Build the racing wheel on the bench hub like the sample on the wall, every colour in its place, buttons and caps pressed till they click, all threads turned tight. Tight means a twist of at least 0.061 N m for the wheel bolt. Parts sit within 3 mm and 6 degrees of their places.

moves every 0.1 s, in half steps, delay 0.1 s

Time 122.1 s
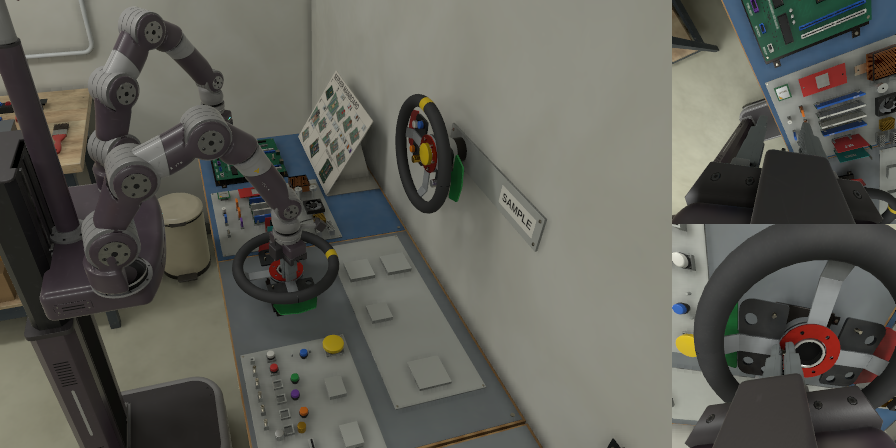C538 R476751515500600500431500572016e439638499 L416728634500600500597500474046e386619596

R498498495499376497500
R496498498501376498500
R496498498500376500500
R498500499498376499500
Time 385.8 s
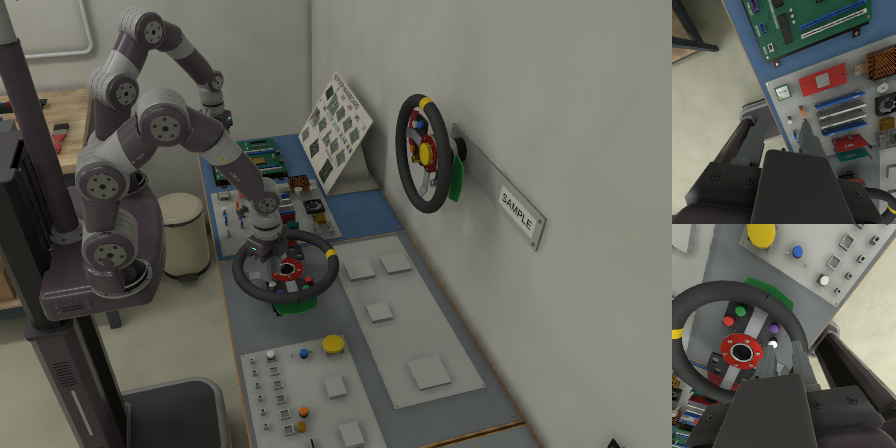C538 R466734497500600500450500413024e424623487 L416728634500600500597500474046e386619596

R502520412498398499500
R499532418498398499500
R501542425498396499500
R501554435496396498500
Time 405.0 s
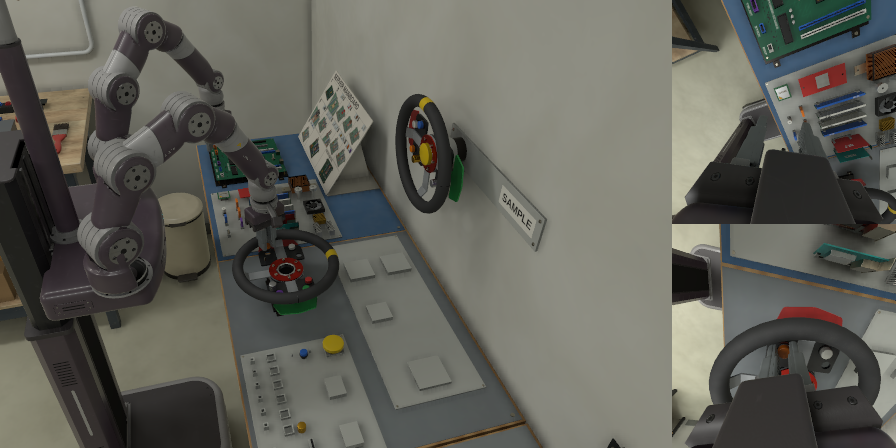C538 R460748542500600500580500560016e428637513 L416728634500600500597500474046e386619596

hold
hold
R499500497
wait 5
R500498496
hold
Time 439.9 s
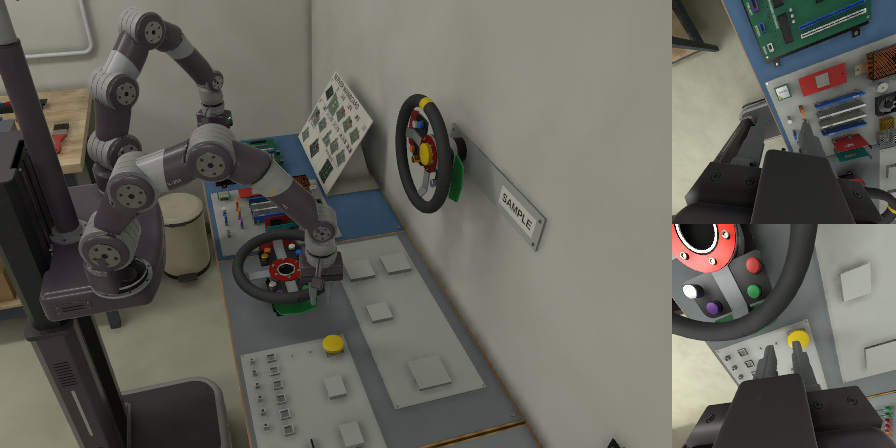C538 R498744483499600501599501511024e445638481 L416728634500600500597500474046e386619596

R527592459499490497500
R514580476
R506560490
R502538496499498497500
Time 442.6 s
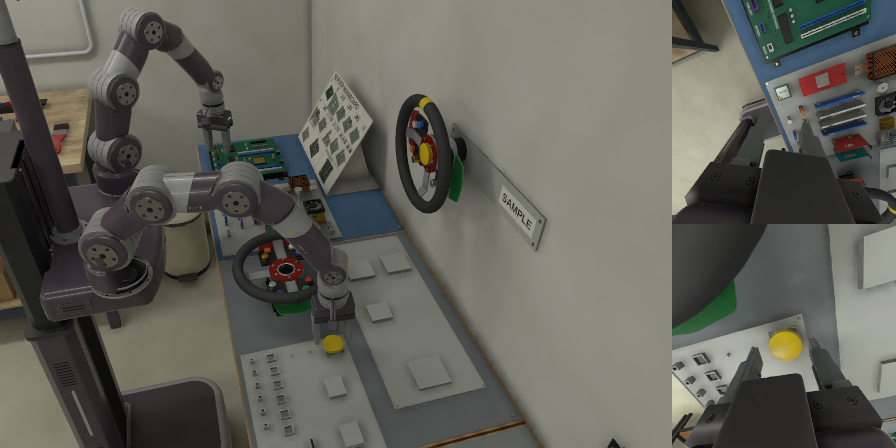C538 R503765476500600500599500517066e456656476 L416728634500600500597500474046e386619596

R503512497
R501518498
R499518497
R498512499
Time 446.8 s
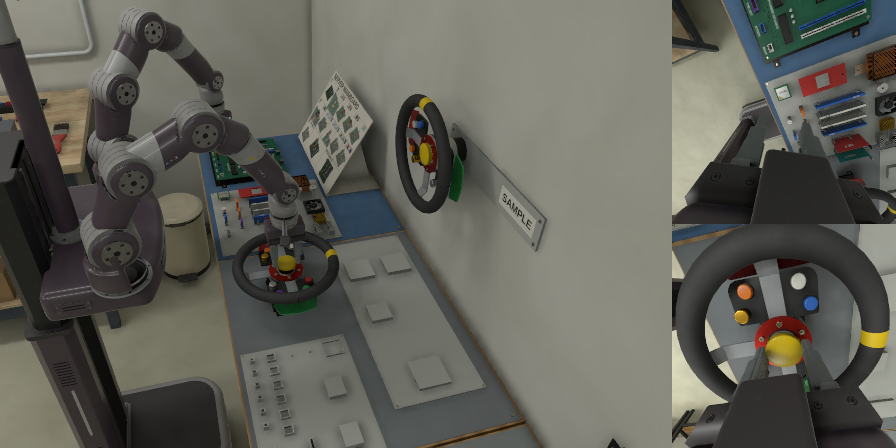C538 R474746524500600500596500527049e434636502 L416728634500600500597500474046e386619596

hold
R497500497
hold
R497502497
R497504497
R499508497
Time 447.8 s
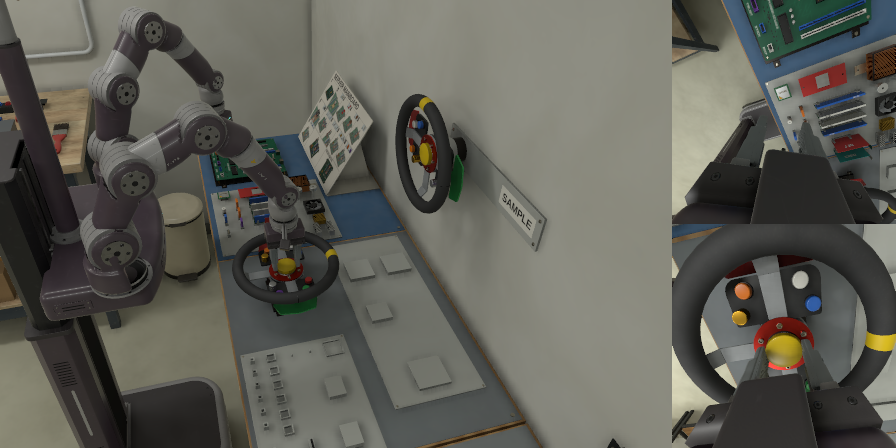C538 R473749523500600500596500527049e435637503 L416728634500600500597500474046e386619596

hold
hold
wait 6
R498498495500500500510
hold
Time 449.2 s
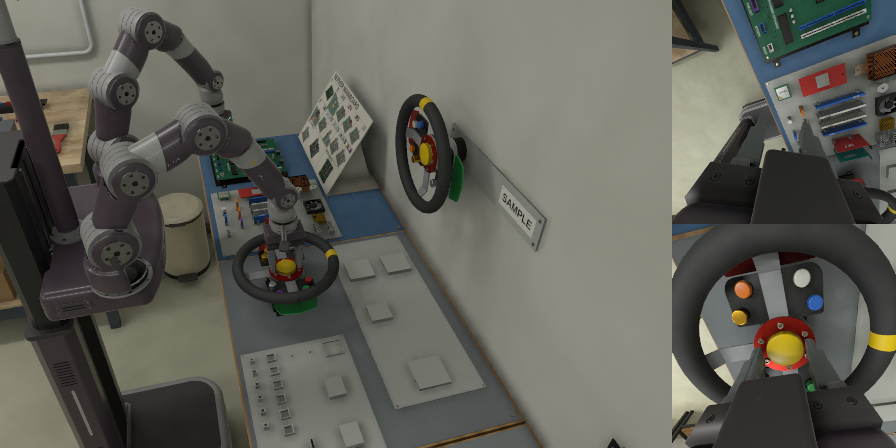C538 R473749523500600500596500527059e436638503 L416728634500600500597500474046e386619596

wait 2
R499496497
R499494497
R498490499
R498488499
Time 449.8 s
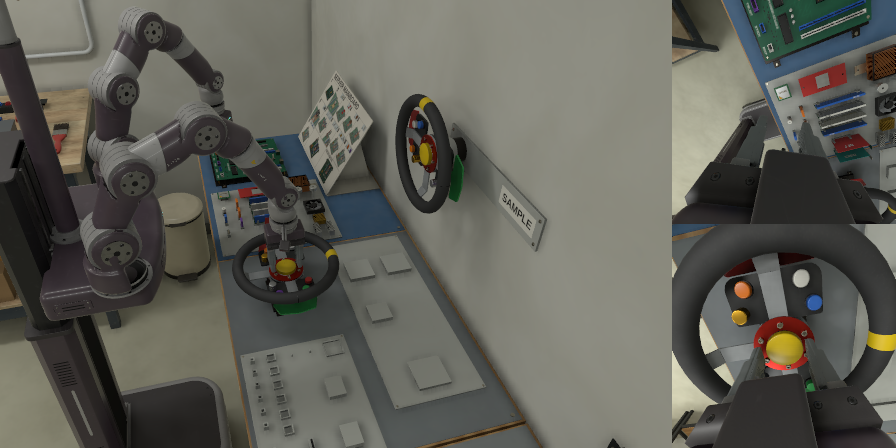C538 R473749523500600500596500527059e435637502 L416728634500600500597500474046e386619596

R498488499
R499490497
hold
R499496497
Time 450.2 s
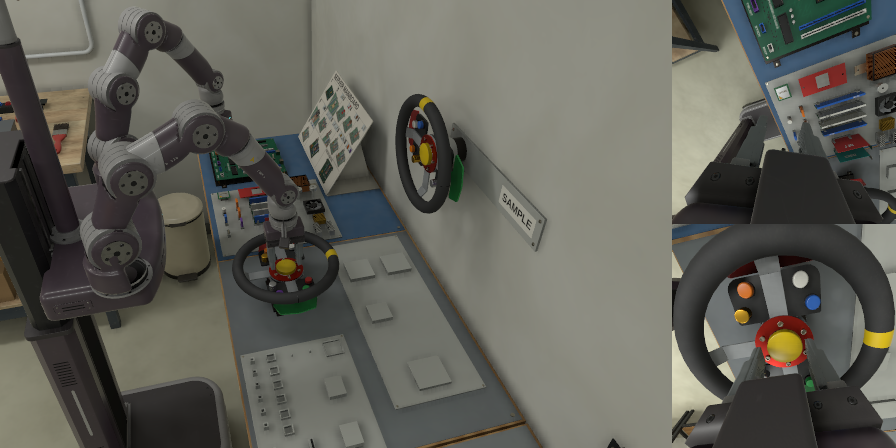C538 R473747523500600500596500527059e434636502 L416728634500600500597500474046e386619596

hold
hold
hold
R498500499500500500460
R498502499500500500460
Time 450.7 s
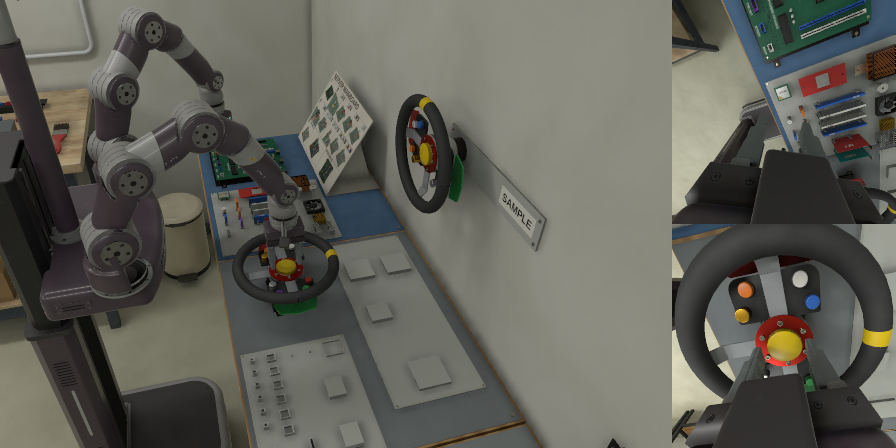C538 R473747523500600500596500527042e434636502 L416728634500600500597500474046e386619596

R499502497502500501460
R499502497502500501481
R499504497
R499508497
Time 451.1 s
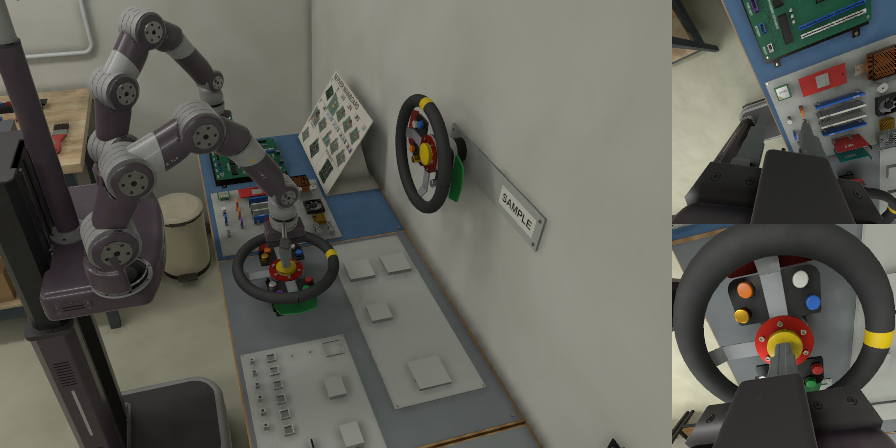C538 R473747523500600500596500527000e435636502 L416728634500600500597500474046e386619596

R499512497
R497514497
R497520497
R497524497
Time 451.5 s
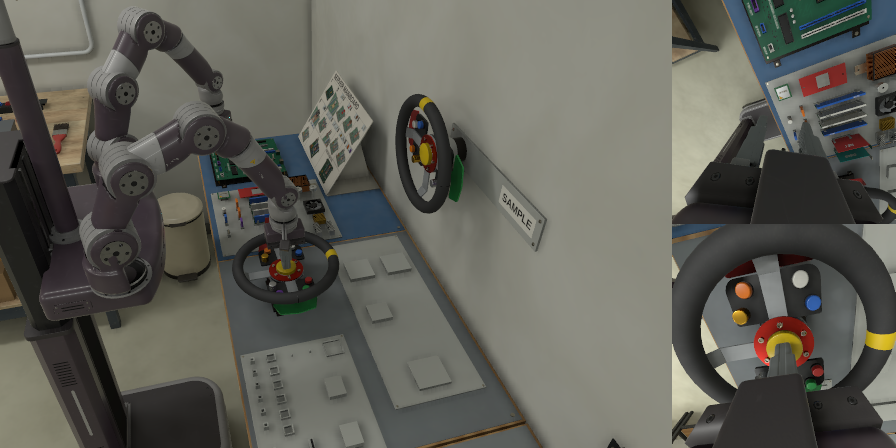C538 R473749523500600500596500527000e436637502 L416728634500600500597500474046e386619596

R499524497
hold
R497516497
R497508497
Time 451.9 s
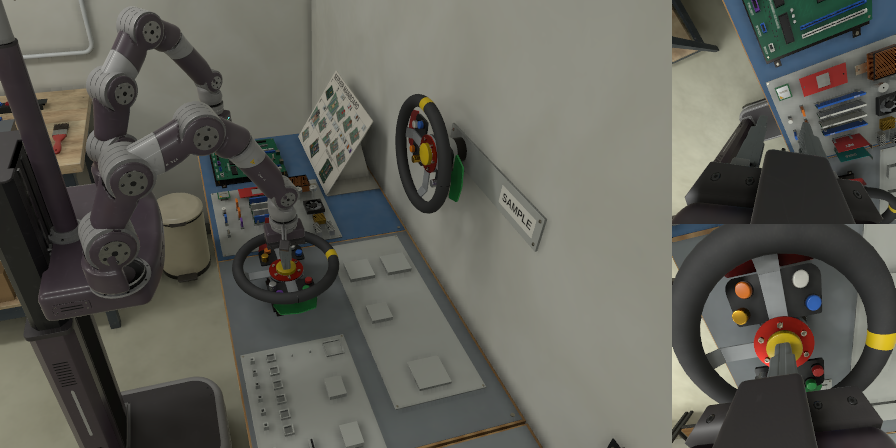C538 R473749523500600500596500527000e436638503 L415728634500600500597499474046e386620597

R496498498
R496492498
R497490497
R497492497
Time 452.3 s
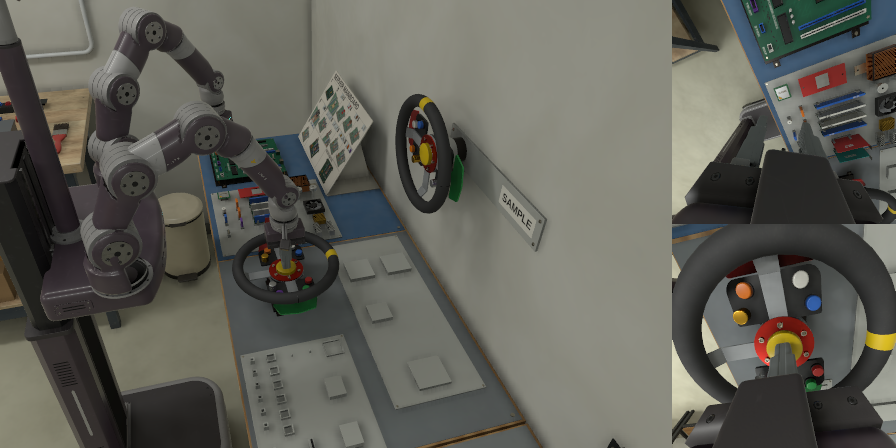C538 R473748523500600500596500527000e435637502 L416728634500600500597500474046e386620596

hold
hold
hold
hold
R499492497500500500540
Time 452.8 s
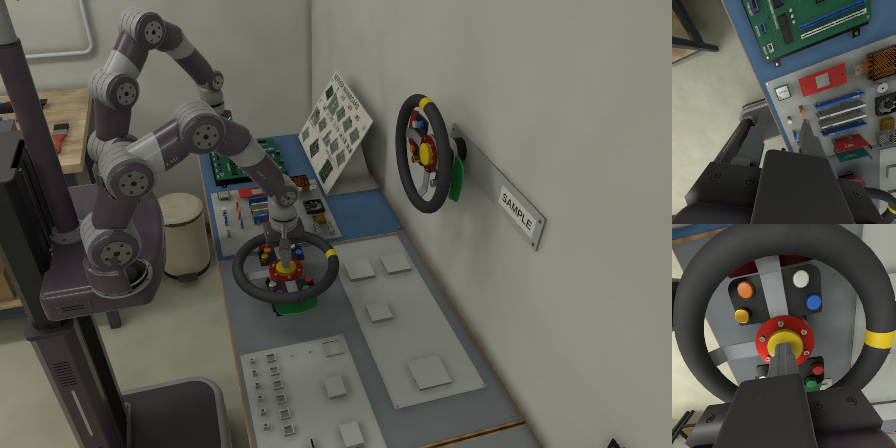C538 R473747523500600500596500527000e435636502 L416728634500600500597500474046e386619596

R498482499500500500540
R498462499500500500540
R496446498500498500540
R492430499500498500540
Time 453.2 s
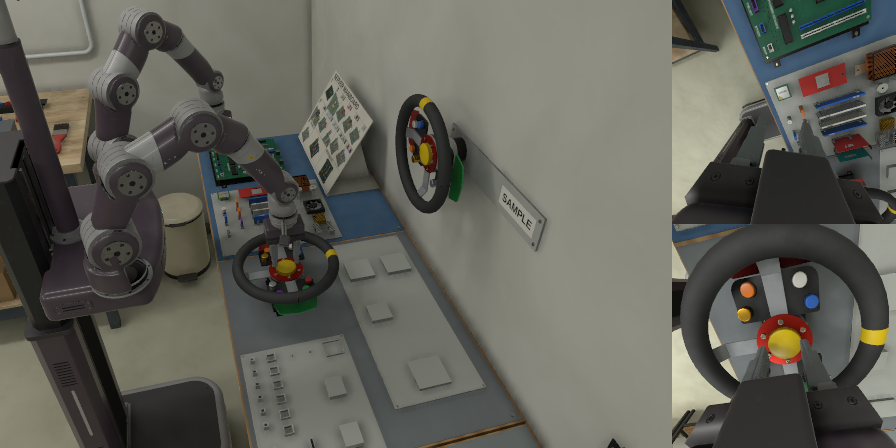C538 R473744523500600500596500527045e433634501 L416728634500600500597500474046e386619596

R486422498500500500520
R480422501
R476428501
R476440501
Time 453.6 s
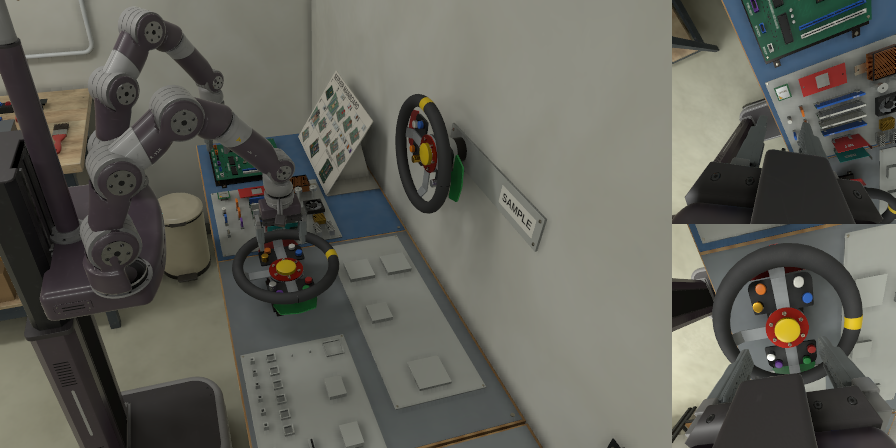C538 R470727523500600500596500527094e423624497 L416728634500600500597500474046e386619596

R478454500
R485470500
R492484499
R496494498
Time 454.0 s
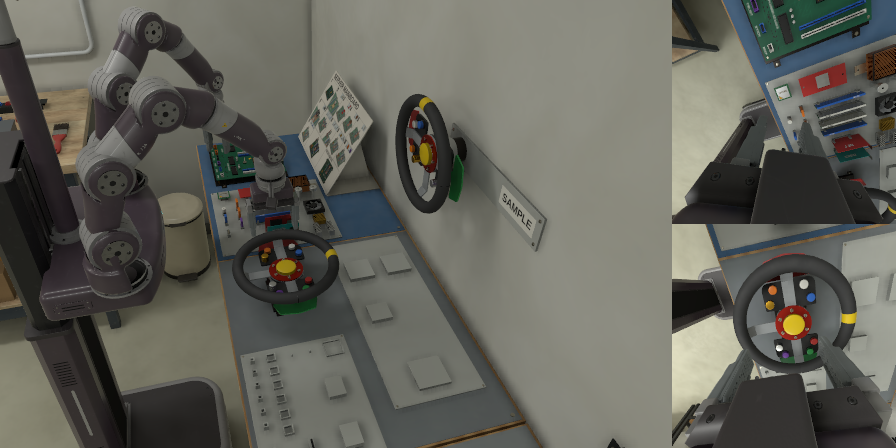C538 R467718524500600500596500527094e419621495 L416728634500600500597500474046e386619596

hold
hold
hold
hold
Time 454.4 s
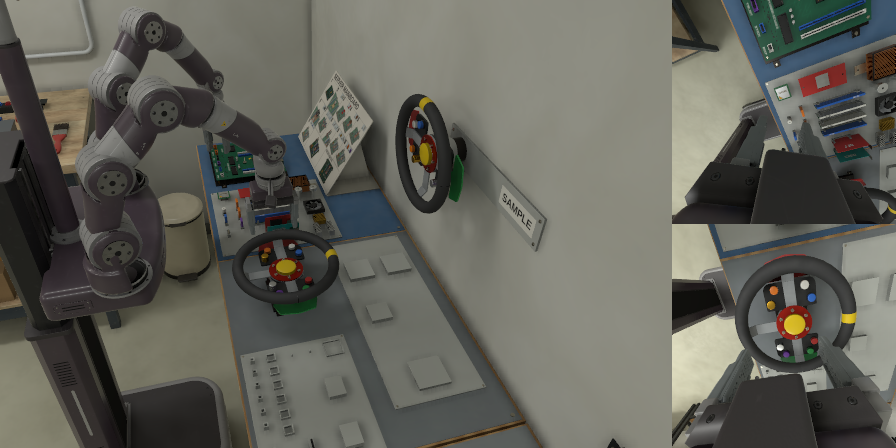C538 R467718524500600500596500527094e419621495 L416728634500600500597500474046e386619596

hold
hold
hold
hold
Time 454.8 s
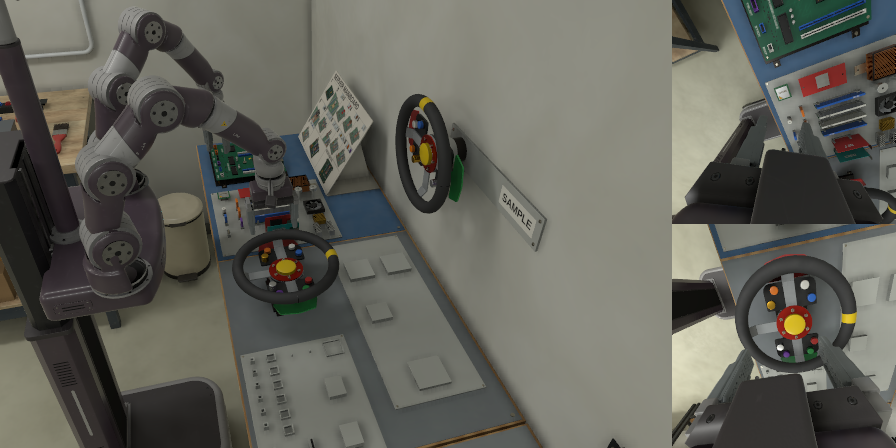C538 R467718524500600500596500527094e419621495 L416728634500600500597500474046e386619596

done
